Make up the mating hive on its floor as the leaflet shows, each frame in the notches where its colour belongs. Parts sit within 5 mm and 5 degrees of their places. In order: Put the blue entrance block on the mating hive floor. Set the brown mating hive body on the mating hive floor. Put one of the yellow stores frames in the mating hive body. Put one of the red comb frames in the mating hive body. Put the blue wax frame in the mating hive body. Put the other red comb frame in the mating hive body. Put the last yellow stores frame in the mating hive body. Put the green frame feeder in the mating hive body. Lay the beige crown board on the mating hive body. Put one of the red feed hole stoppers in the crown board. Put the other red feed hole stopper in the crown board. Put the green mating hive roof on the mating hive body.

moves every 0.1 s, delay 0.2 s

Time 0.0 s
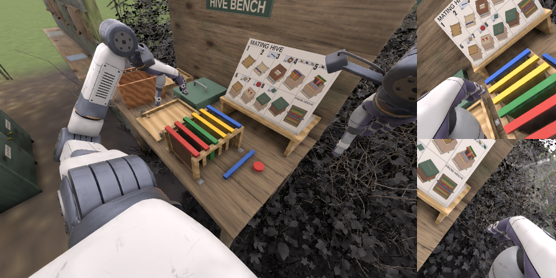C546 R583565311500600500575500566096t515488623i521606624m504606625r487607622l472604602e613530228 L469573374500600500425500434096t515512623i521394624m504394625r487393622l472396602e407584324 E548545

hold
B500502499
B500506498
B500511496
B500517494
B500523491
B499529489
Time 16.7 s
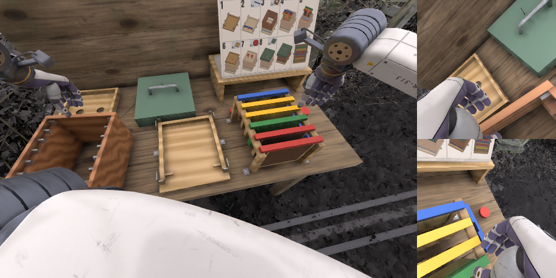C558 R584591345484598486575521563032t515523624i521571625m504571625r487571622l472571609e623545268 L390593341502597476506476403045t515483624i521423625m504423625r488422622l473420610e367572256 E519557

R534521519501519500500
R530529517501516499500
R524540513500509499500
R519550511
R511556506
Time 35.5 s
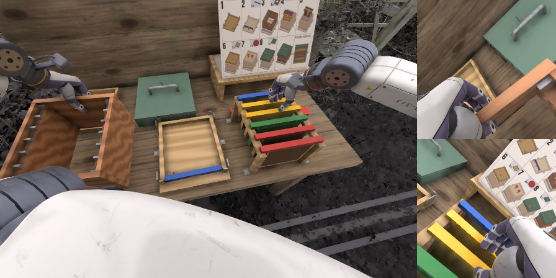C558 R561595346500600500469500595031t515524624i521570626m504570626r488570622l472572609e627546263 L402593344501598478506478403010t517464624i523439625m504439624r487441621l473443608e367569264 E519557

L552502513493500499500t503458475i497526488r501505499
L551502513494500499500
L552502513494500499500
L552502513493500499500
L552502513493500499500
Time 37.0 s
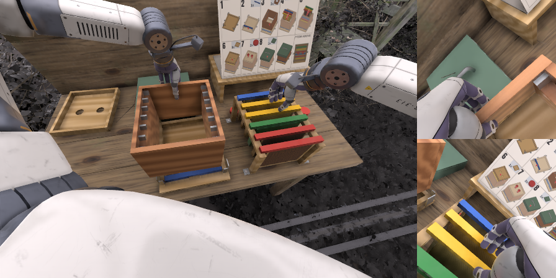C558 R561595346500600500469500595031t515524624i521570626m504570626r488570622l472572609e626546263 L475598361500593463505463407010t517464624i522438625m504439625r488442621l473443608e406517319 E519557

L499497499
L499497499495500499500
L500497499494500499500
hold
L500498499495500499500t500459475
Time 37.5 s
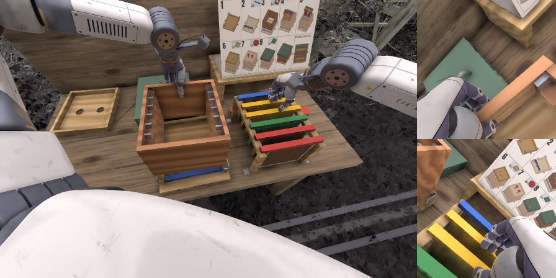C558 R561595346500600500469500595031t515524624i521570626m504570626r488570622l472572609e627546263 L477598362501593462505462408010t517464624i522438625m504439624r488442621l473443608e407517320 E519557

hold
L499497499495500499500
L500497500
hold
L500498500496500500500
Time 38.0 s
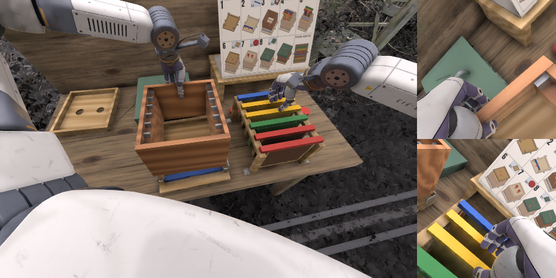C558 R561595346500600500469500595031t515524624i521570626m504570626r488570622l472572609e627546263 L477598362501592460504460408011t517464624i522438625m504439624r488442622l473443608e407517320 E519557

L499498499496499500500
L499499499495498499500
L499500499495498499500
L499501499495497499500
L499503499t499459476
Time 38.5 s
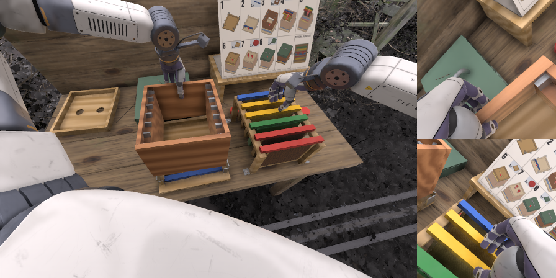C558 R561595346500600500469500595031t515524624i521570626m504570626r488570622l472572609e627546263 L476599362502591459506459409011t517464624i522438625m504439625r488442622l473443608e407517320 E519557

L500505499496498499500
L500507500
L499508501
L499506504
L498503506
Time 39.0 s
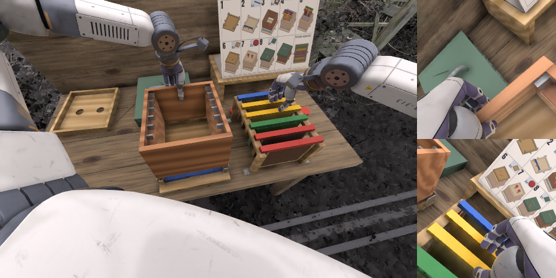C558 R561595346500600500469500595031t515524624i521570626m504570626r488570622l472572609e627546263 L476602362503591459508459409011t516464624i522438625m504439625r488442622l473443608e408519321 E519557

L499499504497500500500
L500499499498500500500
L501499495500500500500
L501499494500500500500
L501499495500500500500
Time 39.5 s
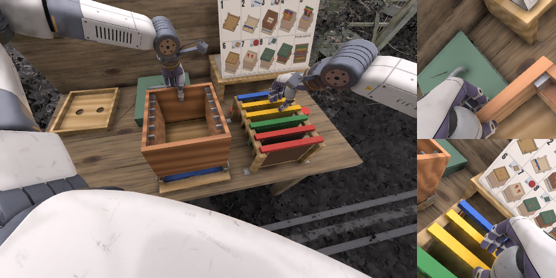C558 R561595346500600500469500595031t515524624i521570626m504570626r488570622l472572609e627546263 L476604363503592460508460409011t516464624i522438625m504439625r488442622l473443608e408519321 E519557

L501502494504500501500t499468484i498521491m501510495r500504498
Lt499488496i499507498m500504499r500502500
Lt500501500i501499500m500499500r500499500l500499500
Lt500503500i501496500m500496500r500497500l500497500
Lt500504500i501495500m500494500r500495500l500494500
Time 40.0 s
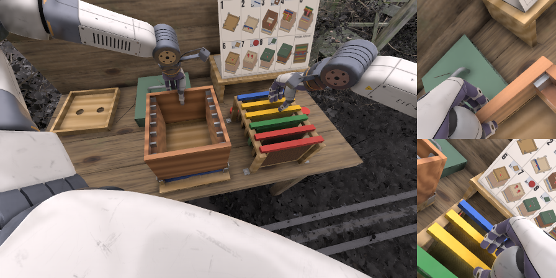C558 R561595346500600500469500595031t515524624i521570626m504570626r488570622l472572609e626546263 L476605361501595468509468406012t516465624i521438625m504439624r488441622l473443608e408518321 E519557

Lt500517499i500485500m500485500r500484500l499486501
Lt499517500i499488501m500489501l499487501
Lt499510500i499494500l500487501
hold
Li500501500
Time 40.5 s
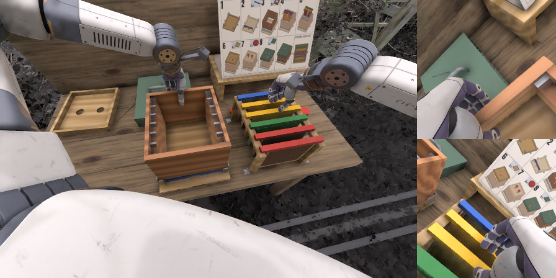C558 R561595346500600500469500595031t515524624i521570626m504570626r488570622l472572609e626546263 L476605361502594466509466406043t516482624i521424625m504425625r488426622l472428609e408518321 E519557

hold
hold
R500510500 L500489500
R500519500 L500476500
R500524500 L500459500e492489490
R500520500t500506500i500494500m500494500r500495500l500495500 L497449499
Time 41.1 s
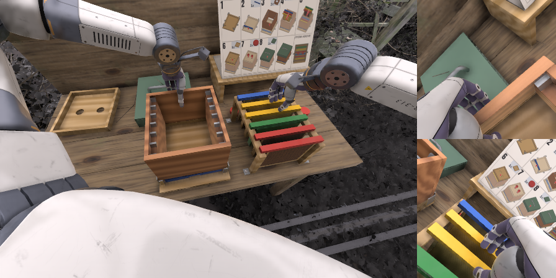C558 R561597346500600500469500595031t515524624i521570626m504570626r488570622l472572609e627548263 L476603361502594466509466407043t515482624i521425625m504424625r488424622l472422610e407517320 E519557

R500513500 L482451498
Rt500506500i500494500m500494500r500495500l500495500 L465463496501500500500t500496500i500503500m500503500r500503500l500503500
R500504499t500502500i500494500m500494500r500495500l500494500 L452484494506502500500t500495500m500501500
Rt500499500i500494500m500494500r500495500l500494500 L448500494513504499500t500497500m500503500r500502500
Rt500501499i500497499m500499499r500494500l500493500 L445511492515505499500t500494499i500504499e444550457
